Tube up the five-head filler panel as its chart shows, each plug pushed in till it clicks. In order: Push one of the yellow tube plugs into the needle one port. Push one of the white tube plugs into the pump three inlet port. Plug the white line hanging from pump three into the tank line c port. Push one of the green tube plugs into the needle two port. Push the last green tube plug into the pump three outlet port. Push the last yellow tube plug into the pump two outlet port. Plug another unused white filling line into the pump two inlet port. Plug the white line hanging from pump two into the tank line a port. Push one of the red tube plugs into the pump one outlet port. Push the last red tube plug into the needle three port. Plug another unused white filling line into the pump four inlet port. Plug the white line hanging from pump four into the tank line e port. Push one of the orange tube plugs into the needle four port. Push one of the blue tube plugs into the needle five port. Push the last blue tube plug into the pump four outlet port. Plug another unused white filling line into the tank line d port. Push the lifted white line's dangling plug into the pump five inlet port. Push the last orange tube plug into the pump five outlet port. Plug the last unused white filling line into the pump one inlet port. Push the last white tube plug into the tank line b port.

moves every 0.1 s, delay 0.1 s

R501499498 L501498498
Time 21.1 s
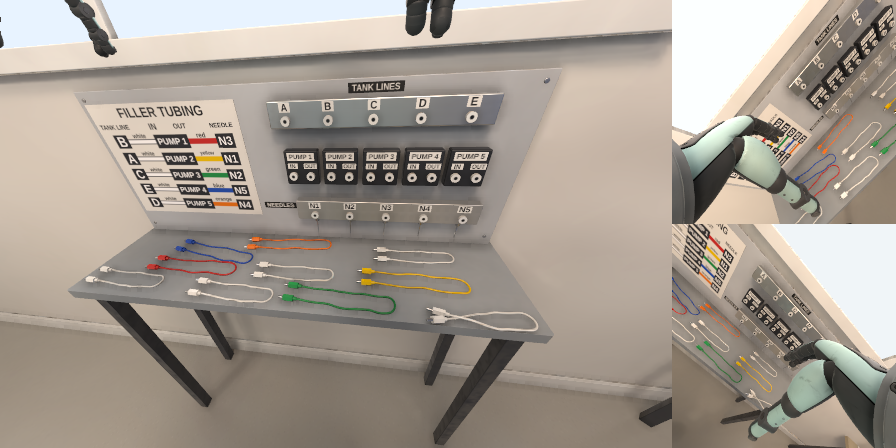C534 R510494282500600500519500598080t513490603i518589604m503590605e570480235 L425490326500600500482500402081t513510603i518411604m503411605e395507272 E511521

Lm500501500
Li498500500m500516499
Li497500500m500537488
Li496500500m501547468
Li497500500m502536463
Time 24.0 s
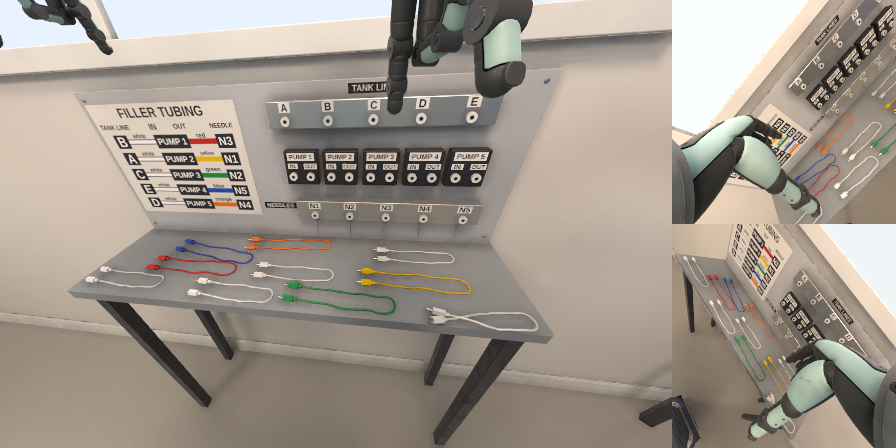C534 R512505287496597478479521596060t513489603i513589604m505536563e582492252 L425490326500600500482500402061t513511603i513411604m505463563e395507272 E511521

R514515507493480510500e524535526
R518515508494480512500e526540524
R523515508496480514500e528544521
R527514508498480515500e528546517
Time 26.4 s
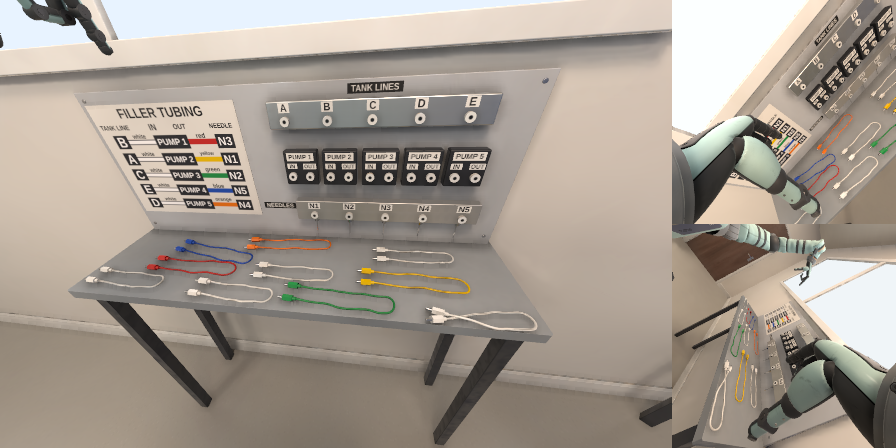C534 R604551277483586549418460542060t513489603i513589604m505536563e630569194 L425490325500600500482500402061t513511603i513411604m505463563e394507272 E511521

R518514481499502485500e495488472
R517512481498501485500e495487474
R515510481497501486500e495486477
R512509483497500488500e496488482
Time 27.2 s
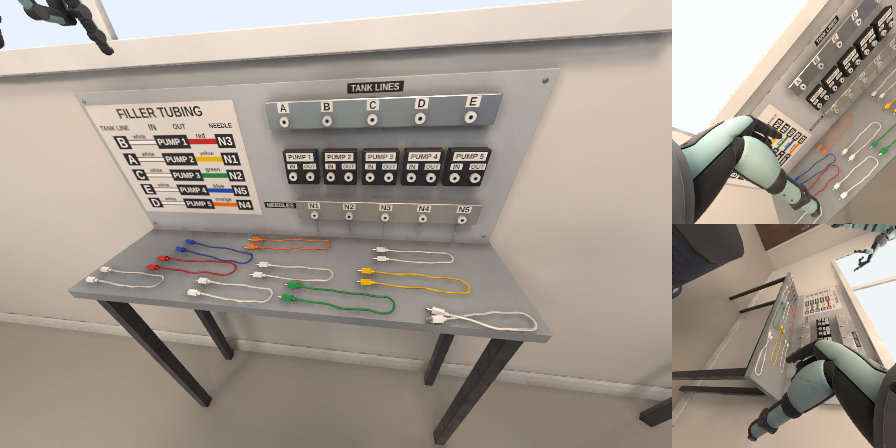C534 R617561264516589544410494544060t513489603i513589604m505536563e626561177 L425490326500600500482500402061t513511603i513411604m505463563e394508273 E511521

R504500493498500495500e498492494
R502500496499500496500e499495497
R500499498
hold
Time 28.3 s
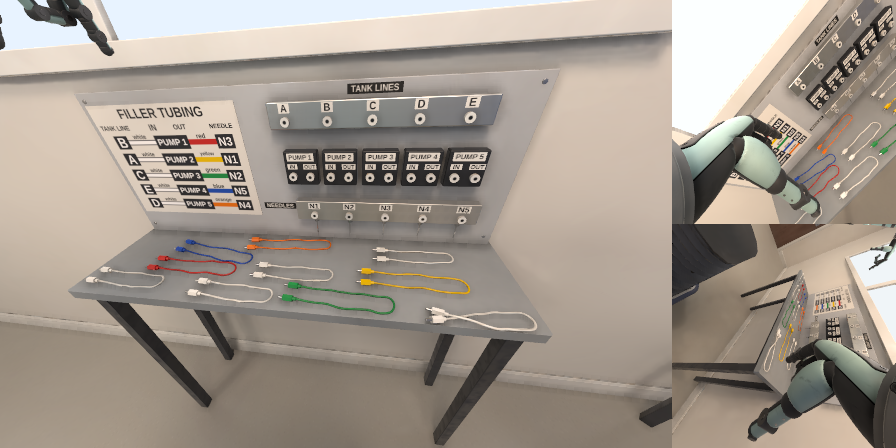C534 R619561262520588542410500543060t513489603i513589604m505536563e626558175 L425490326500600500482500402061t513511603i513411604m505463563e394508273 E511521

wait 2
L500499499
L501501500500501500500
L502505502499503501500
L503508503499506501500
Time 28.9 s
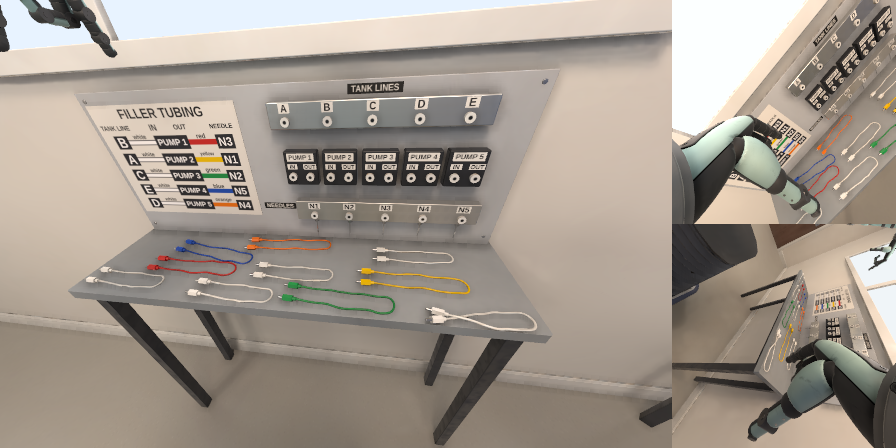C534 R619561262520588542410500543060t513489603i513589604m505536563e626558175 L426492327499600499480499402061t513511603i513411604m505463563e394508273 E511521

L505512505498508501500
L507516506497509501500e500512511
L508519507497511501500e500515513
L508522507497513501500e499517512
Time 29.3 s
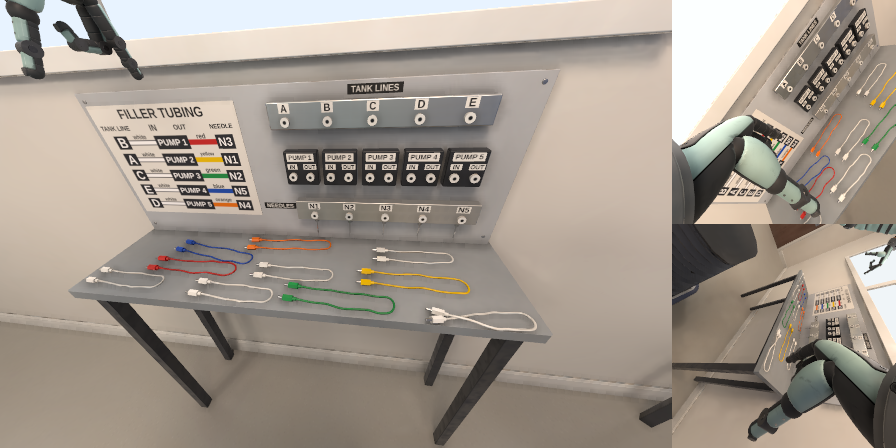C534 R619561262520588542410500543060t513489603i513589604m505536563e626558175 L429499330497600496466495406061t513511603i513411604m505463563e394513277 E511521

L508526507497514501500e498520513
L507529507497515500500e496523513
L506531506497517499500e495526512
L505533504497517498500e494528510
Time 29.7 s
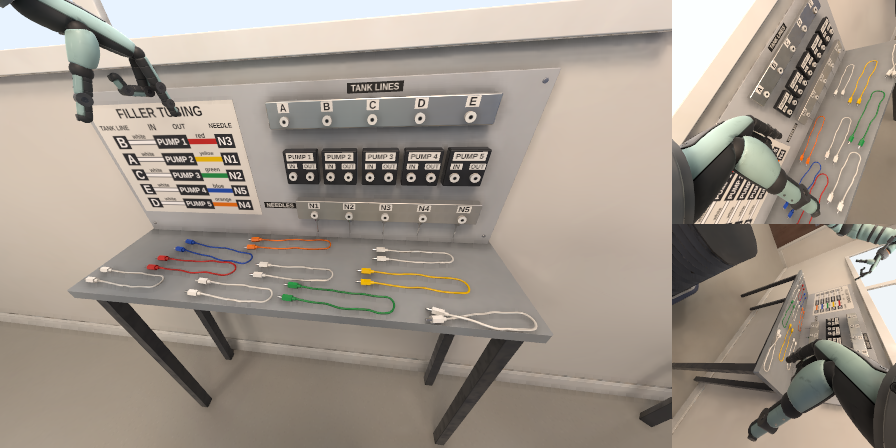C534 R619561262520588542410500543060t513489603i513589604m505536563e626558174 L432512333495600493445491417061t513511603i513411604m505463563e392523282 E511521

L503535503498517498500e492530507
L500536502499518497500e491532506
L497536500499518496500e490534504
Re500499500 L494536497500517495500e489535499
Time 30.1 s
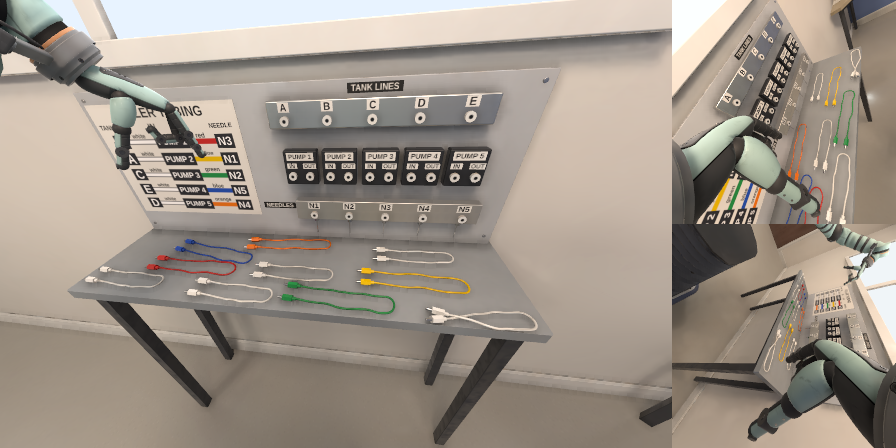C534 R619561262520588542410500543060t513489603i513589604m505536563e626558174 L433528334497600492424493435061t513511603i513411604m505463563e387537284 E511521

L492536494501515494500e487536495
L489535492502514494500
L486533490504514494500
L484531488505512495500
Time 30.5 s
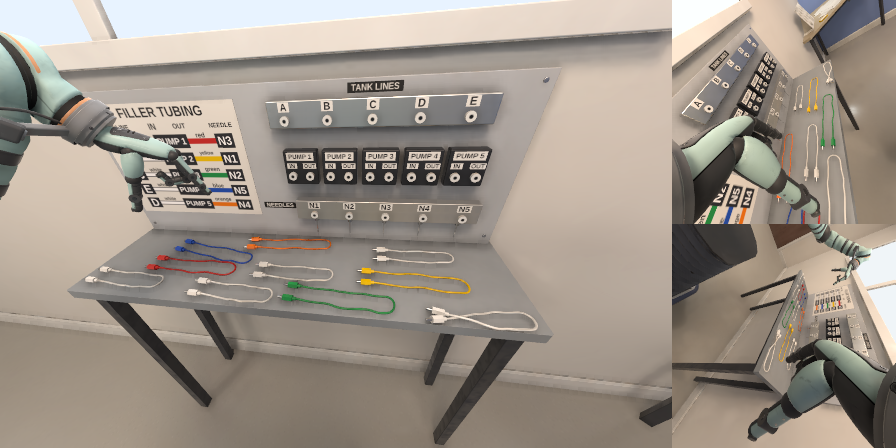C534 R619560262520588542410500543060t513489603i513589604m505536563e626558174 L429544331505600497411503454061t513511603i513411604m505463563e380552279 E511521

L482528486506510495500e484528478
L481526484506509496500e483525472
L480522482507508497500e484520470
L479518480509507498500e484515467
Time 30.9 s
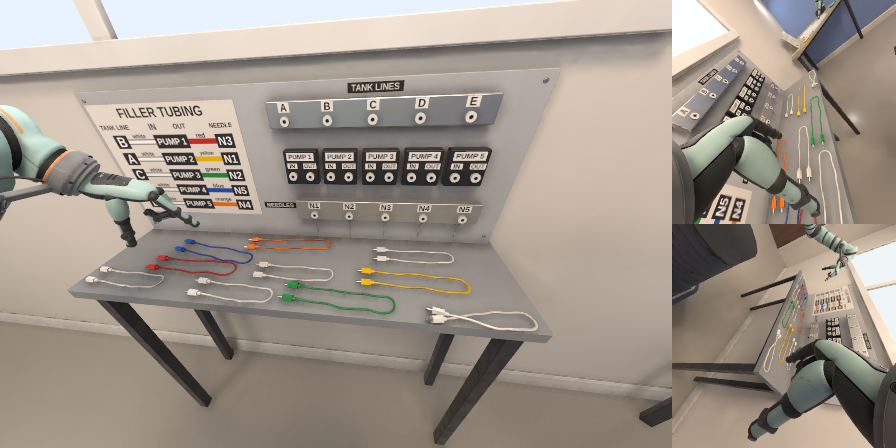C534 R619561262520588542410500543060t513489603i513589604m505536563e626558174 L421556325512599507407514467061t513511603i513411604m505463563e373565267 E511521

L479515479509506500500e485511466
L480512480509505501500e487506467
L482509480509504502500e488502465
L483506480509504504500e489498465
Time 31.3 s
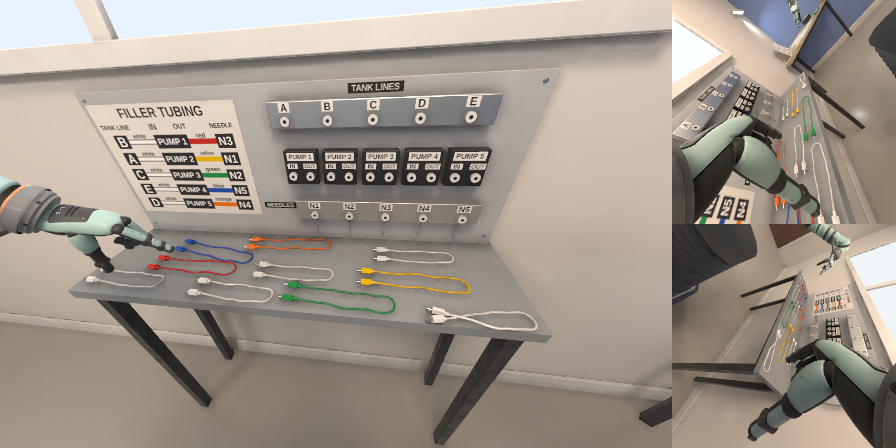C534 R619561262520588542410500543060t513489603i513589604m505536563e626558174 L412561317513597522404518477061t513511603i513411604m505463563e367569251 E511521

L485503480509504505500e491493468
L487501481509504505500e493492470
L489499483508504506500e494490472
L491498485507503507500e495487474
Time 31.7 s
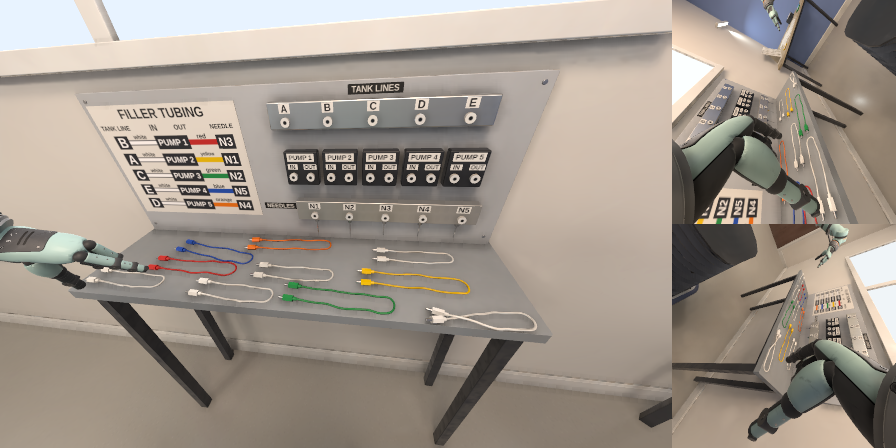C534 R619561262520588542410500543060t513489603i513589604m505536563e626558175 L406563310507593535402513484061t513511603i513411604m505463563e364567238 E511521

L493497487506503507500e496487477
L494496488505503506500e497488481
L495497490505503505500e500489483
L497497492504503505500e499490486
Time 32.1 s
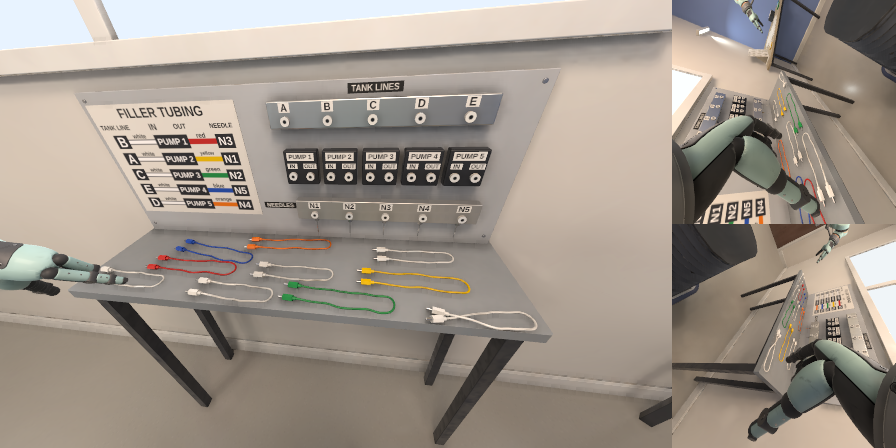C534 R619561262520588542410500543060t513489603i513589604m505536563e626558175 L403562305500590543401505490061t513511603i513411604m505463563e363561228 E511521

L498496493503502504500e500490491
L499497495502502503500e500492493
L499498496502501502500e500497495
Le500498497
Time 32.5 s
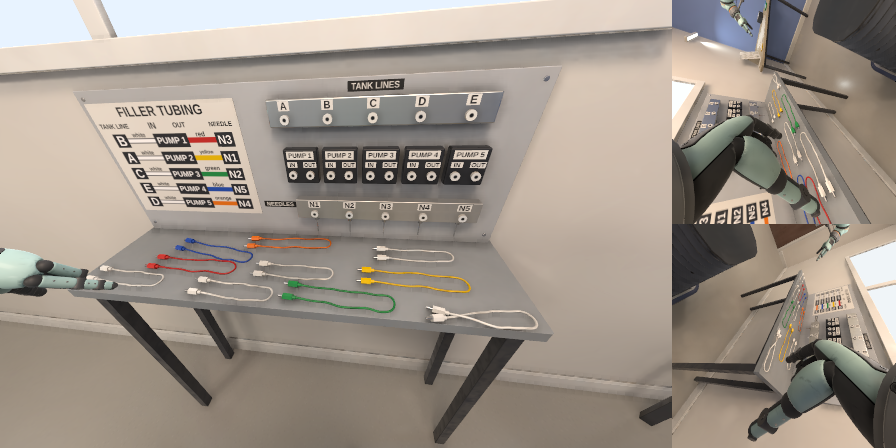C534 R619560262520588542410500543060t513489603i513589604m505536563e626558174 L403560303497588547400500492061t513511603i513411604m505463563e363558224 E511521

hold
hold
hold
hold
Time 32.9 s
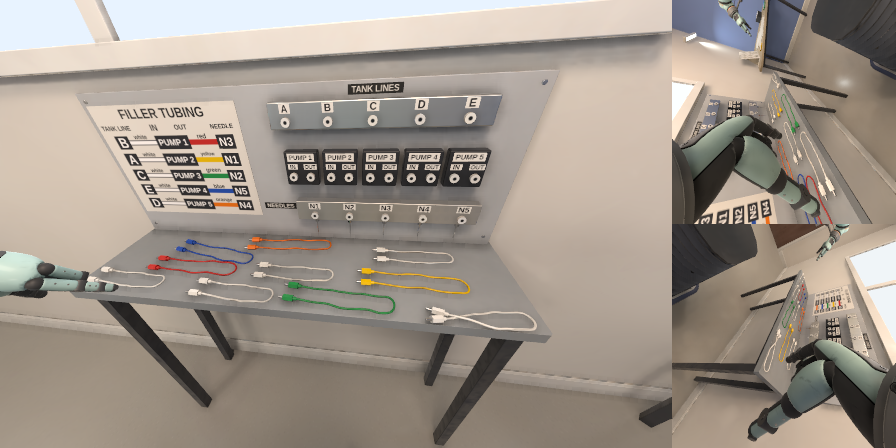C534 R619561262520588542410500544060t513489603i513589604m505536563e626558175 L403561303496588547400500492061t513511603i513411604m505463563e363558224 E511521

hold
L500498498
L500497498
hold
hold
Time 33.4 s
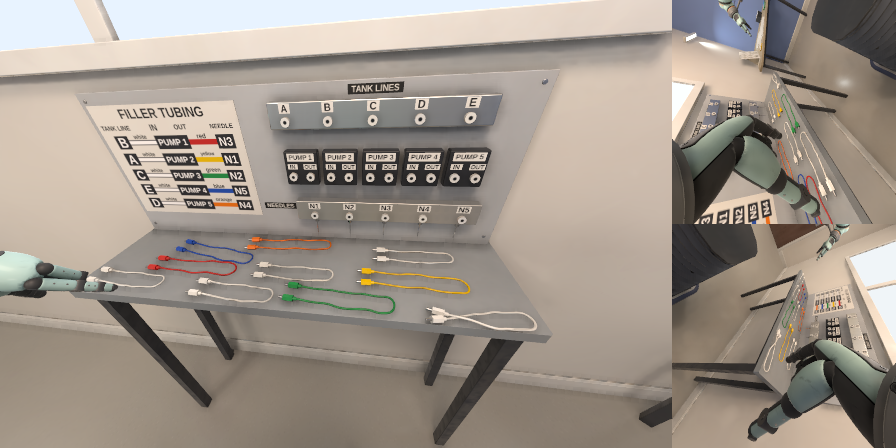C534 R619561262520588542410500543060t513489603i513589604m505536563e626558175 L403560303496588547400500492061t513511603i513411604m505463563e363558224 E511521

L499498499
R500494498 L499494498
R499486497e502496503 L500487497e499495503
R499479497501500500500e503489503 L500479497501500500500e499487503
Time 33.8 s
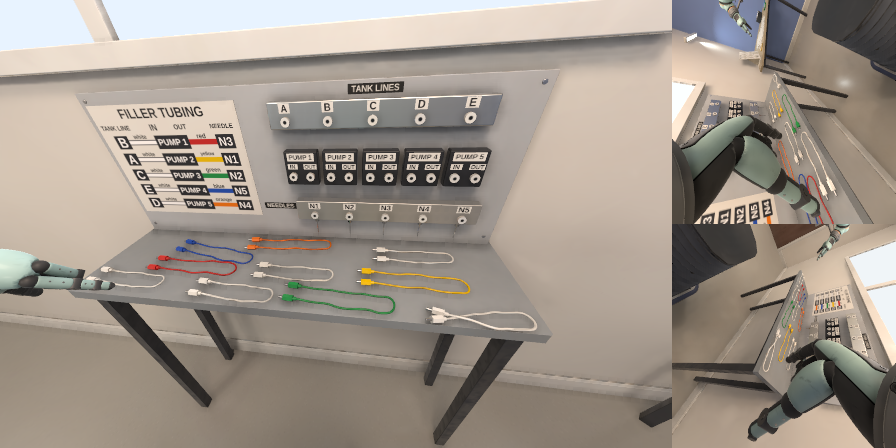C533 R619560263520588542410500543060t513489603i513589604m505536563e626559176 L403559303497588547400500492061t513511603i513411604m505463563e363559226 E511521

R500474498e502480501 L499473497e498479502
R500473497e502476501 L499472497e498476502
R500473499e502476501 L500474499e499475502
R500479500e502481501 L500480500e499480502
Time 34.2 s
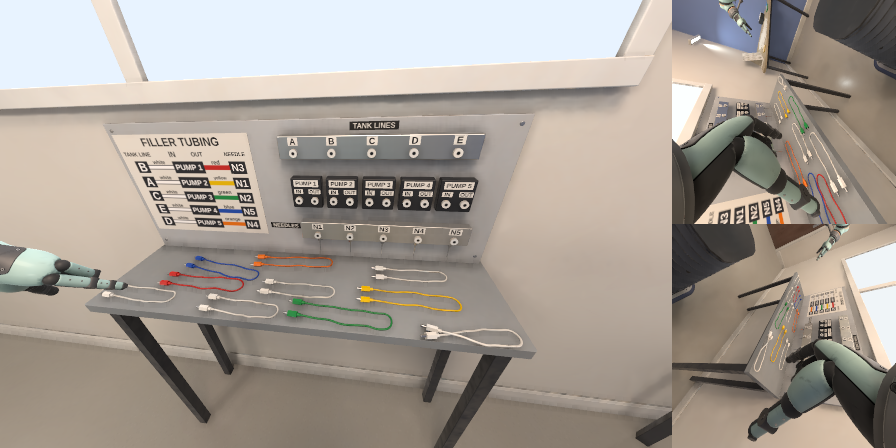C530 R620561269520588543410499544060t513489603i513589604m505536563e628562184 L404561311497588548400500493061t513511603i513411604m505463563e364562234 E511521

R500482501e501482500 L500483501e499482501
R500482500e501481498 L500482500e499481500
R500483499e501483500 L500483499500500500500e499482501
R500485499e501485501 L500484499e499485501
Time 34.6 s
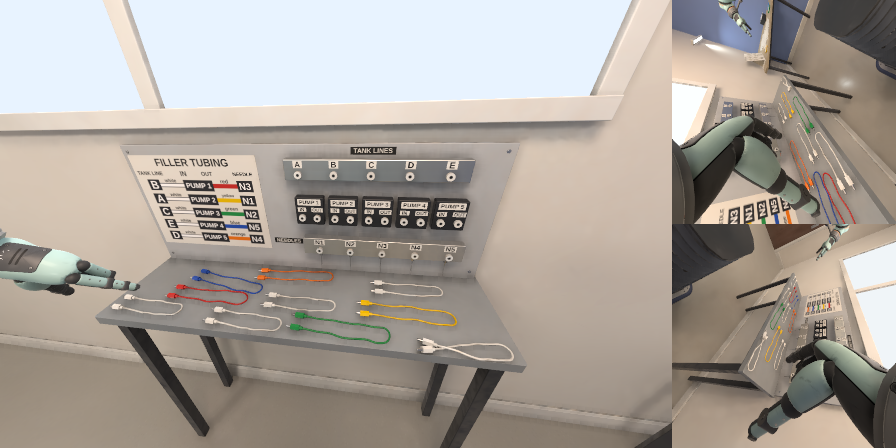C528 R621563274520588543410500544060t513489603i513589604m505536563e630563188 L405563316497588547400500493061t513511603i513411604m505463563e364563239 E511521

R500491500e500490502 L500490500e499490501
R500496501499500500500e500496502 L500496501500500500500e500495501
Re500498501 Le501499501
hold
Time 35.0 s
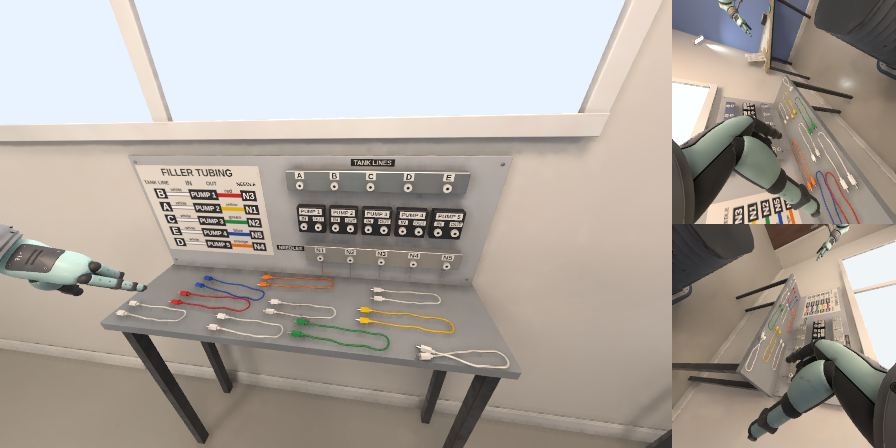C527 R622565277520589542410500544060t513489603i513589604m505536563e630565191 L406565318497588547400500493061t513511603i513411604m505463563e364565242 E511521

hold
L500499498500500500500
B500499500
B502494500
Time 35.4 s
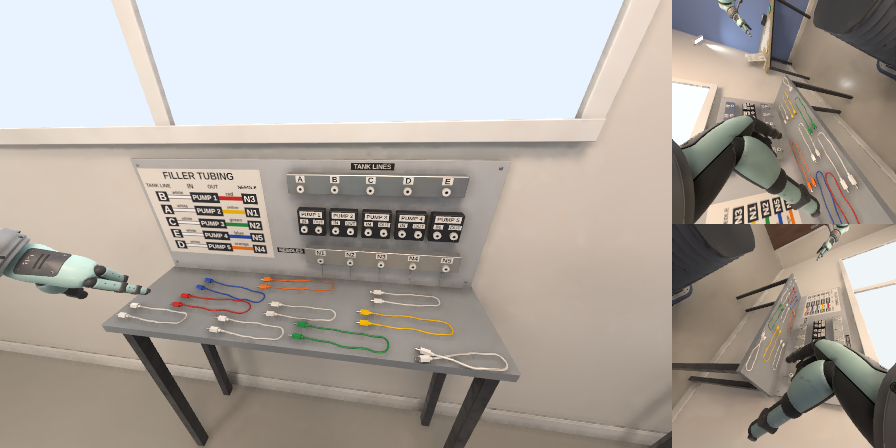C527 R622566277520588542410500544060t513489603i513589604m505536563e630565191 L406566319497588547400500493061t513511603i513411604m505463563e365565242 E511521

L500498499 B505486501
B508478502
B511471502
B513464502
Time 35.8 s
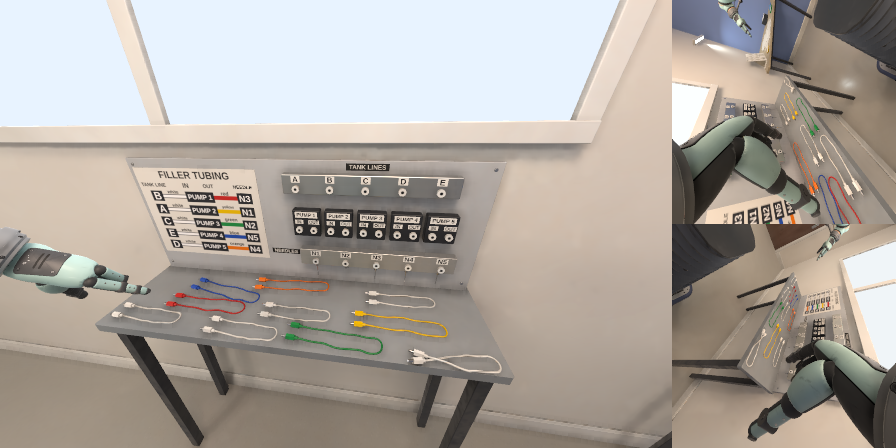C527 R623566277521588542410500544060t513489603i513589604m505536563e632565191 L407566319497588547400500493061t513511603i513411604m505463563e366565243 E511521

B515457502
B518451503
B520446504
R502500500 B521443504
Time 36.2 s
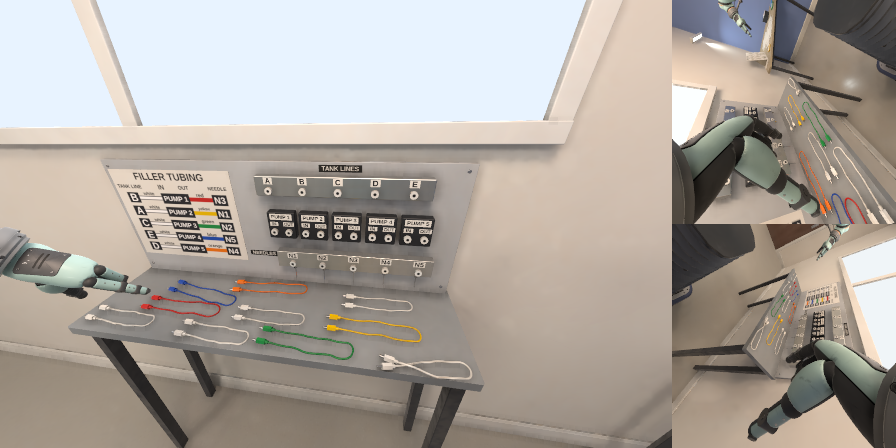C527 R622566277521588542410500544060t513489603i513589604m505536563e631565191 L406566319497588547400500493061t513511603i513411604m505463563e365565242 E511521

B522439503
B523436503
B523435504
B524434505
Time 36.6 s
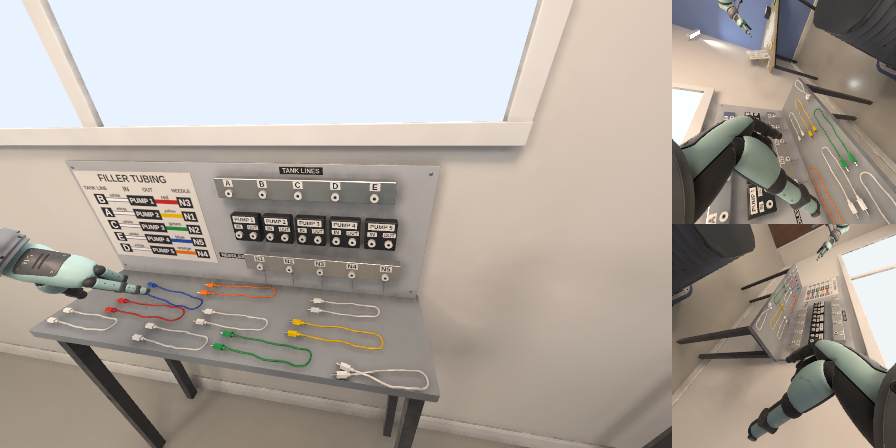C527 R622566277520589542410500544060t513489603i513589604m505536563e630565191 L406566319497588547400500493061t513511603i513411604m505463563e365565242 E511521

B524434504
B523436504
B522439504
B521441504
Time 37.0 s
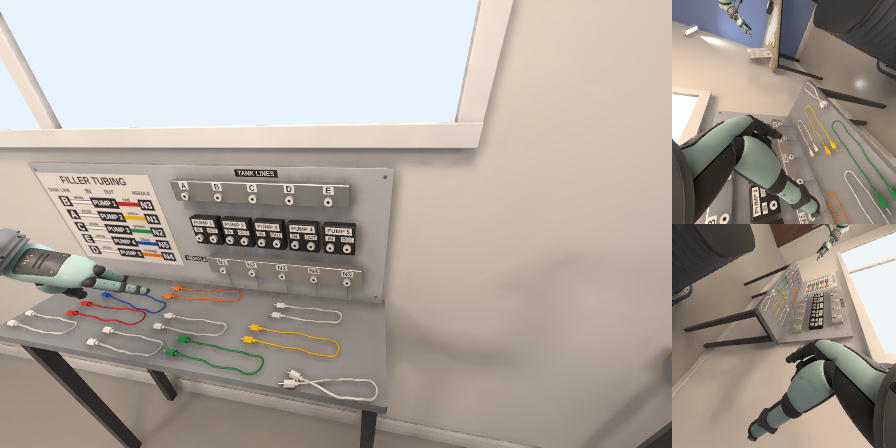C527 R622566277520589542410500544060t513489603i513589604m505536563e629565191 L406565319497588547400500493061t513511603i513411604m505463563e364565242 E511521

B520445503
B518450503
B516456503
B514462502
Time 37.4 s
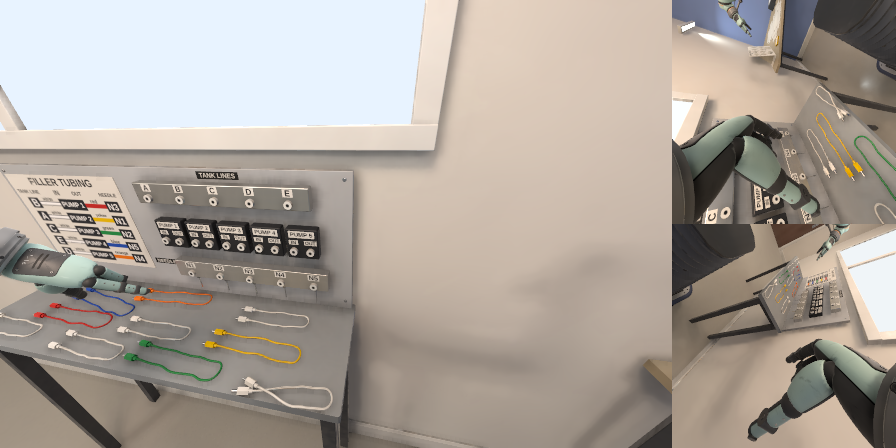C527 R621566277520589542410500544060t513489603i513589604m505536563e629565191 L405565319496588547400500493061t513511603i513411604m505463563e363565242 E511521

B512469502
B509476501
B506483501
B503491501
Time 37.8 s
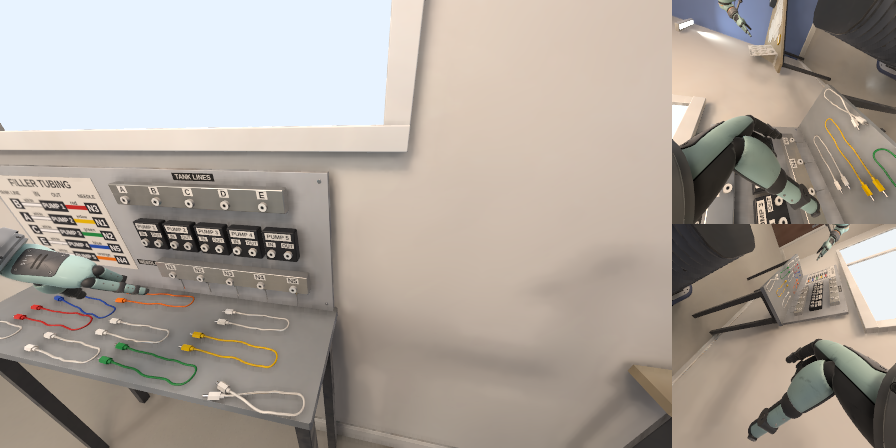C527 R621566277520589542410500544060t513489603i513589604m505536563e629565191 L405565319496588547400500493061t513511603i513411604m505463563e363565242 E511521

hold
hold
hold
hold
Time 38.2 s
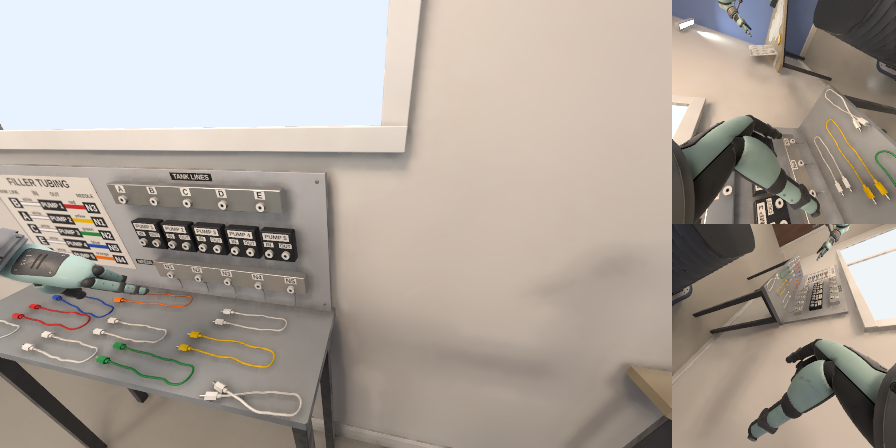C527 R622566277521588542410500544060t513489603i513589604m505536563e631565191 L406566319497588547400500493061t513511603i513411604m505463563e365565242 E511521

hold
hold
hold
hold
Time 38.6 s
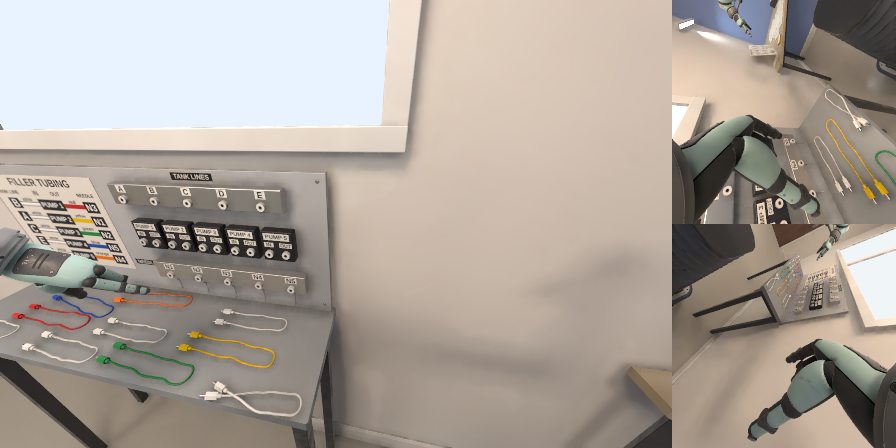C527 R622566277520589542410500544060t513489603i513589604m505536563e630565191 L406566319497588547400500493061t513511603i513411604m505463563e364565242 E511521

hold
E496509
E484532
E470560
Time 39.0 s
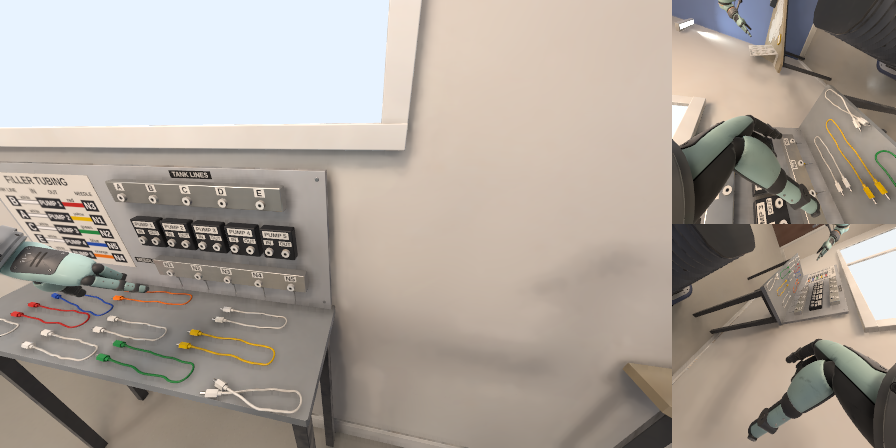C530 R621565280520588542409500542060t513489603i513589604m505536563e631564194 L404565317496588547400500491061t513511603i513411604m505463563e364564240 E510523

E460579
E461577
E473553
hold
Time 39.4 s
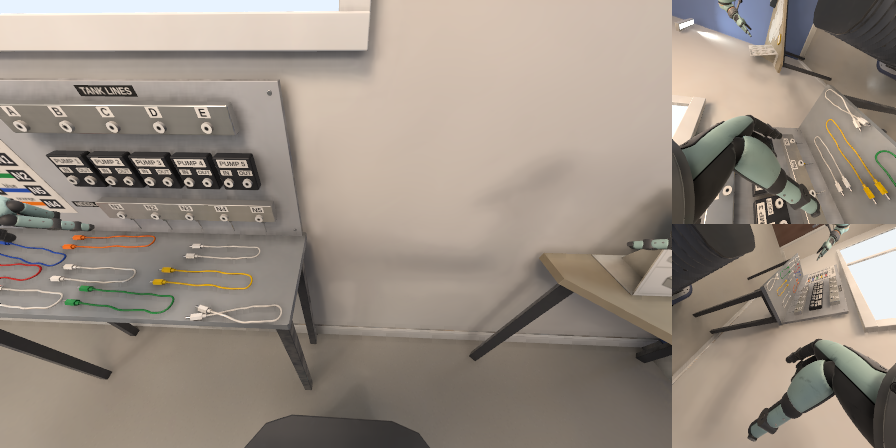C547 R611558301513589545404500527060t513489603i513589604m505536563e634557218 L391558303488588546403500475061t513511603i513411604m505463563e364558221 E501541

hold
hold
hold
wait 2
L497513509501493499500t500498501i500502501
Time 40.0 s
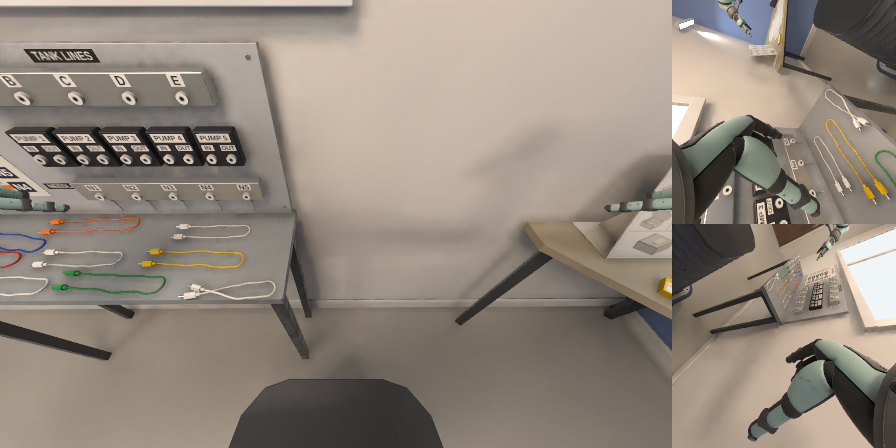C550 R610557303512589545403500525060t513489603i513589604m505536563e635557220 L390557302488588546404500473061t513511603i513411604m505463563e364557218 E500543

L494528519502486499500t500493501i500507501
L492535523504479499500t500490498i500511496
L491537525505474498500t500488494i500512492
L492536524506472498500i500512487
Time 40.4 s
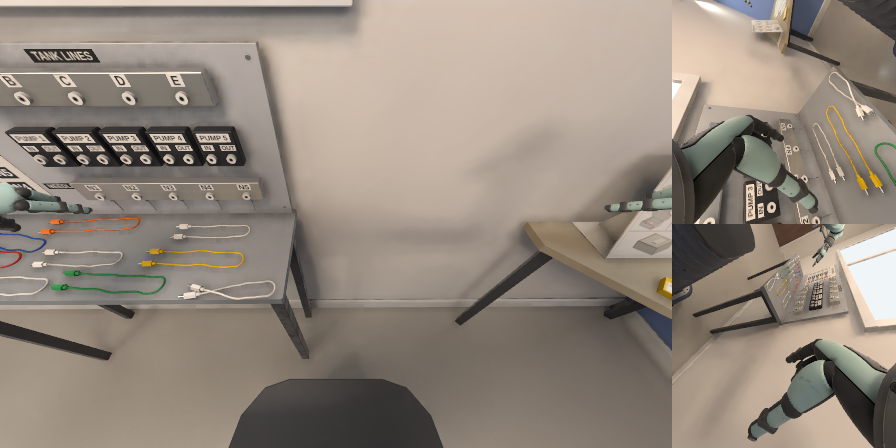C550 R610557303512589545403500525060t513489603i513589604m505536563e635557220 L386570310478587544413503451049t512504603i513422603m505463563e365565218 E500543

L493534522506471499500i500510490
L493532521506471500500t497502492i501510494e502513503
L494532521506472500500i501510499e503515512
L494532521506472501500t499501488i501505500e504520517
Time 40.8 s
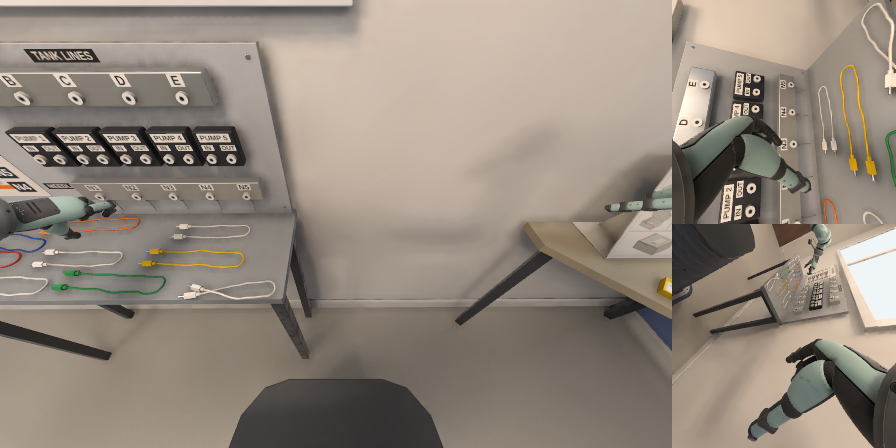C550 R610557303512588545403500525060t513489603i513589604m505536563e635557220 L382585320461584537442509419031t514492601i514435591m505463563e366571220 E500543

L493533521506472502500t499494492i500505500e507527523
L493536521506472502500t500489495i500504500e512537528
L493539521506472502500t500489497e519545531
L494542520505475502500t500495499
